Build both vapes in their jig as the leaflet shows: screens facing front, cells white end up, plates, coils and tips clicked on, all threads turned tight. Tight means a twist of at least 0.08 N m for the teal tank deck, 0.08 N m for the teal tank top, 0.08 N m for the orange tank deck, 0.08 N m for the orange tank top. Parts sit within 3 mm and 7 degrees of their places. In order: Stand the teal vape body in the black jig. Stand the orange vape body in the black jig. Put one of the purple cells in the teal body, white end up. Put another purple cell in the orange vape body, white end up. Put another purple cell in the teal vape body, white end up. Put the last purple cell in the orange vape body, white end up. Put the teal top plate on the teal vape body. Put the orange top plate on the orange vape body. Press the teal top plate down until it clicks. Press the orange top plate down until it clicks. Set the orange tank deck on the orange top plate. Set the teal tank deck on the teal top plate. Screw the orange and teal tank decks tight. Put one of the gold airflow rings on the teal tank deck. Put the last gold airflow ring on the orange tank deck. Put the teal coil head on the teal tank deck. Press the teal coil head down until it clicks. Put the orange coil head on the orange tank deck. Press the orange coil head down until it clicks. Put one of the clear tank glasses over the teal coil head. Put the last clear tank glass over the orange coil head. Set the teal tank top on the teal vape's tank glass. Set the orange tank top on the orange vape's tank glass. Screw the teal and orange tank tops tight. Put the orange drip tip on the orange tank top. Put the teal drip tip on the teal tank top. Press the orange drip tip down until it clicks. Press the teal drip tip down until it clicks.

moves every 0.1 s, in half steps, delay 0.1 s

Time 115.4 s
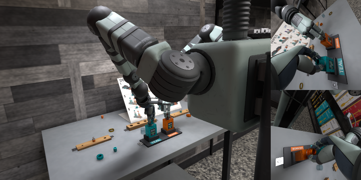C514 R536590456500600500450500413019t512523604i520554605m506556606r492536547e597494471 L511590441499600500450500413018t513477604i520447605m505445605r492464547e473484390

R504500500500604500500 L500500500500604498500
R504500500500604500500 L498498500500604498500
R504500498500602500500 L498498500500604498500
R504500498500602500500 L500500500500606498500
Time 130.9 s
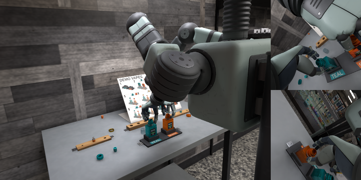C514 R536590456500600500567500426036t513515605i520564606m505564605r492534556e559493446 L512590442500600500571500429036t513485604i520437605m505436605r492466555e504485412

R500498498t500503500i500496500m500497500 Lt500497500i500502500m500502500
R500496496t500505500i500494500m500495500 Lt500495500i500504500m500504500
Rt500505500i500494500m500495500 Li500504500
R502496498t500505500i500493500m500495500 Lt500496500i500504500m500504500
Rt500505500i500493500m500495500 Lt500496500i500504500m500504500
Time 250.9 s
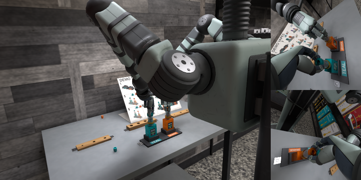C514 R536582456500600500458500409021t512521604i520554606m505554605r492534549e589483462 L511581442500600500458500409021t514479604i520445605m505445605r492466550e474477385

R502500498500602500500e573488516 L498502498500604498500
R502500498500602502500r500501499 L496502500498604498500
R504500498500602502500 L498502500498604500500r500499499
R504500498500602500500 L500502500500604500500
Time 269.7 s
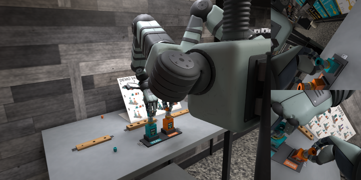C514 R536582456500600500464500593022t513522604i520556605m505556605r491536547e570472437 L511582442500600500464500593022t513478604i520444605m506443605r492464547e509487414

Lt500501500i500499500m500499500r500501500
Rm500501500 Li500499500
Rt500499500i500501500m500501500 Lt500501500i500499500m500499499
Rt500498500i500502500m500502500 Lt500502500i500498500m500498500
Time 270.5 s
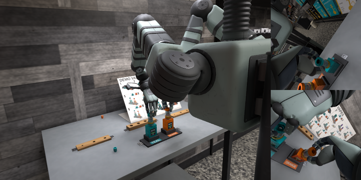C514 R537582456500600500464500593036t512515605i520564605m505563605r491536550e570472437 L512582442500600500464500593036t513485604i520436605m506436605r492465549e509486414

Rr500499504 Lr500500504
Lt500501500r500500503
Rr500499503
hold
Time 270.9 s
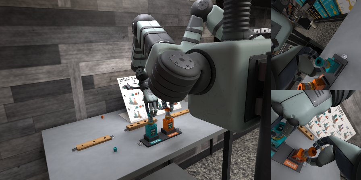C514 R536582456500600500464500593040t512513605i520566605m505565605r491534555e570472437 L511582442500600500464500593040t513487604i520435605m506434605r492467555e509487414

Lr500500501
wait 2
R500500498500476500500 L500500496500474500500
R498500498500450500500 L498498496500448500500
R500500498500432500500e561496557 L498498498500430500500
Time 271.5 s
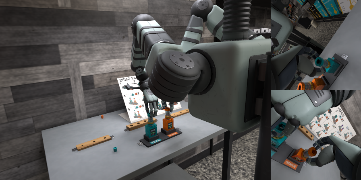C514 R536582456500600500453500588040t512513605i520566605m505565605r491534555e574472441 L511582442500600500453500588040t513487604i520435605m506434605r492466555e503486412

R500500498500424502500e568490548 L498500498500424502500
R502498500502420502500e577496552 L500500498500418502500
R502496498502422502500 L500498496500420500500
R502498498502420500500 L500496496500420500500
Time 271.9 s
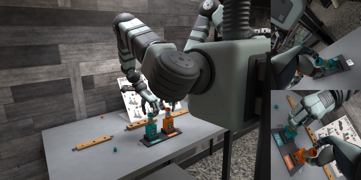C514 R536582456500600500414500552040t512513605i520566605m505565605r491534555e589471453 L511582442500600500413500550040t513487604i520435605m506434605r492466555e487485404

R502500500500412500500 L500498496502412500500
R502500500500402500500 L502500496502402500500
R502498498500400500500 L500500496500400500500
R500498496502398500500 L500498496500398500500e457492444
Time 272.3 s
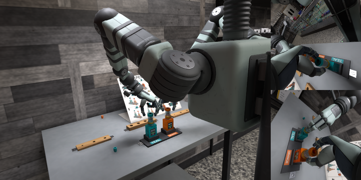C514 R536582456500600500402500480040t512513605i520566605m505565605r491534555e602478463 L511582442500600500403500476040t513487604i520435605m506434605r492466555e475482392

R500498498502398502500 L502498496500398502500
R500498496500398500500 L502498496500398502500
R502498498500398500500 L504500498500396502500
R502498498500400500500 L504498500502398502500
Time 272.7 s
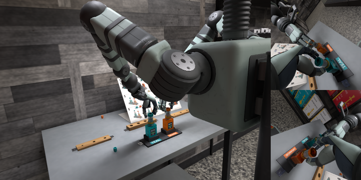C514 R536582455500600500434500425040t512513605i520566605m505565605r491534555e594482463 L511582441500600499437499422040t513487604i520435605m506434605r492466555e473479385

R504500498500408500500 L504498498502408502500
R504498498500418500500 L504498498502416500500
R502498498500424500500 L504498500502422500500
R502498498500426500500 L504498500500424502500
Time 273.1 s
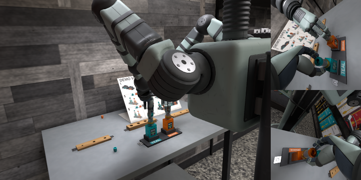C514 R536581456499600500493500400040t512513605i520566605m505565605r491534555e580485459 L511582441500600500497500400040t513487604i520435605m506434605r492466555e489472393

R502500498500428498500 L504498500500426502500e619488550
R502500498502428500500 L504498500502424500500e598506543
R500500498502424500500 L502498500502418500500e582516538
R498498498502434500500 L500498500502430500500e550520533
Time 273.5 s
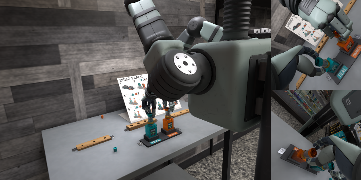C514 R536582456500600500545500411040t512513605i520566605m505565605r491534555e566487449 L512582441500600500549500413040t513487604i520435605m506434605r492466555e511471402

R498498498500466500500 L500498498500462500500
R500498498500490500500 L500500498500488500500
L502500498
hold
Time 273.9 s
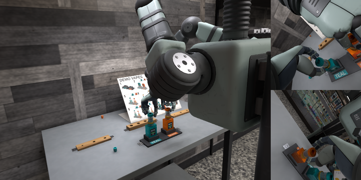C514 R536581456500600500564500423040t512513605i520566605m505565605r491534555e563487445 L512582441500600500569500428040t513487604i520435605m506434605r492466555e514472404

R502500498
Rt500503500i500497500m500497500 Lt500497500i500503500m500503500
Rt500505500i500495500m500495500 Lt500495500i500505500m500505500
R500500500t500505500i500495500
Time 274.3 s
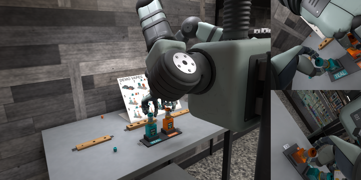C514 R536581456500600500564500423038t513514605i520565605m505564605r491534555e563487446 L512582441500600500569500427037t513486604i520436605m506436605r492466555e514472404

Rt500505500i500495500m501495500 Lt500496500i500504500m500505500
Rt500504500i500495500m501495500 L502500500t500496500i500504500m500505500
Rt500504500i500495500m500495500 Li500504500m500505500
Rt500504500i500495500m499500500 Lt500497500i500504500m500502500
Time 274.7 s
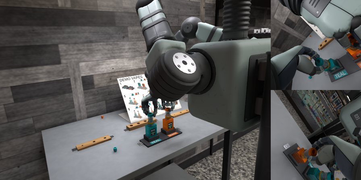C514 R536582456500600500564500423026t513520605i520558605m506558605r491534555e563487446 L512582442500600500569500427026t513480604i520442605m506441605r492466555e514472404

R502500498t500500499i500495500m500501500 Lt500496500i500504500m500499500
Rt500505499i499498499m500496499 Lt500501500i500504500
Rt501516496i498493498m500491497r500500498 Lt500492498i499503499m499505498r500500499
Rt502519495i498492498m500490497 Lt501481494i499508497m499511496r500500498
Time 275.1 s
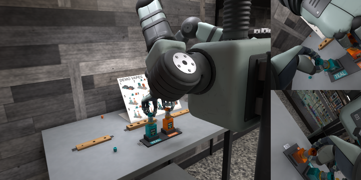C514 R536582456500600500564500423022t512521604i520555605m505556605r491534555e563487446 L512582442500600500569500427023t513479604i520445605m505442605r492466555e514472404

Rt502519494i499491497r500500497 Lt502478493i499509497m499511496r500500497
R500498498500512500500t502519494m500490496 L500498496500512500500t502481494m500509497
R500498498500534500500i499491497r500500498 L500498496500536500500m500510497r500500498
R502498498500556500500m499489496r500500498 L500500498500556500500t501482494r500500498
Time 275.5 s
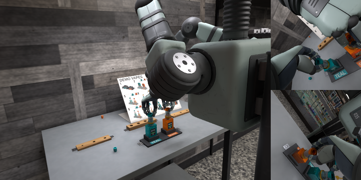C514 R536582456500600500555500417020t513523604i520555605m506556605r491534552e565487448 L512582441500600500560500420020t514477604i520445605m505443605r492466552e511472403

R502498496500568500500r500500498 L500500498500568500500r500500498
R502498496500570500500 L500500496500572500500t500480493i498510497m500511496r500500498e368516453
R500498496500572500500r500501498 L498500494500574498500t501478492i498511497m500512496r500500498e365526441
R500498498500572500500 L498500496500574498500t501476491i498512496m500513495r500500498e397520440
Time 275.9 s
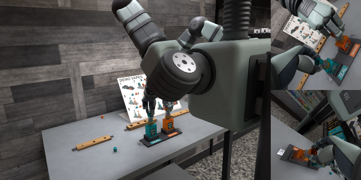C514 R536582456500600500501500400020t513523604i520555605m505556605r491535549e577486457 L512582441500600500508500400019t514476604i520445605m506443605r492466550e487474394

R502498498500574500500 L498500496500576500500t502474489i498513495m499514494r500499498e440508455
R502498498500580500500r500501498 L500500498500584500500e458510468
R502500498500592500500e577490526 L498500500500596500500t501474490i498513496
R502500498500600502500 L496500500500604498500r500499499
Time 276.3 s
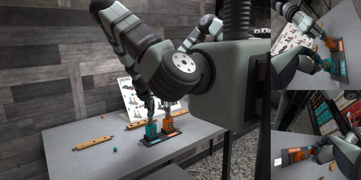C514 R536582456500600500443500418020t513523604i520555605m505556605r491536547e591483463 L511582442500600500447500415019t514476604i520446605m504444605r492465548e476476386

R502500498500602502500t502520493i498491497 L496500500500606498500
R500500498500600500500t502523492i498489497m500487495 L496500500500604500500
R500500500498600500500t502525490i498488496m500486494 L498500500500606500500
R502500500500600500500t503527490i498487496m500485494 L498500500498606500500
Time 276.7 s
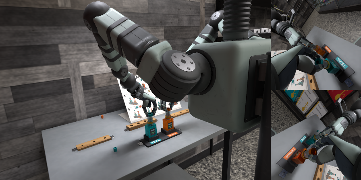C514 R536582455500600500405500468020t513523604i520555605m505556605r491536547e602479464 L511582442500600501406501465019t514476604i520446605m504444605r492465547e475481390

R502500500500602500500t503526489 L500500500498604500500
R500500498500596500500 L500500498500598500500
R500500498500588500500e447486473 L502500498500592500500
R500498498500584500500e435494470 L502498500500586500500
